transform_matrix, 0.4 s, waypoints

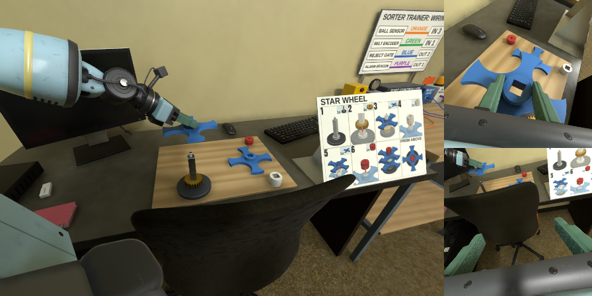R 405 -133 276, 43 79 -44, 88 -47 1, 110. L 521 493 203, 79 -17 -60, -21 -98 0, 43. Base. Head 44 32. Camera 223 62 429, 61 59 -53, 70 -71 0
right matrix: 0.204 0.881 0.427 0.405 0.391 -0.474 0.789 -0.133 0.898 0.006 -0.441 0.276; gripper: 0.110
left matrix: 0.582 -0.211 0.786 0.521 -0.129 -0.978 -0.167 0.493 0.803 -0.004 -0.596 0.203; gripper: 0.043
base: 0.000 0.000 0.000
head: 0.774 0.561

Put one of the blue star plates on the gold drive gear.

right matrix: 0.204 0.880 0.428 0.405 0.391 -0.474 0.789 -0.133 0.897 0.006 -0.441 0.276
left matrix: 0.560 -0.269 0.783 0.465 -0.168 -0.963 -0.211 0.428 0.811 -0.013 -0.585 0.184; gripper: 0.033
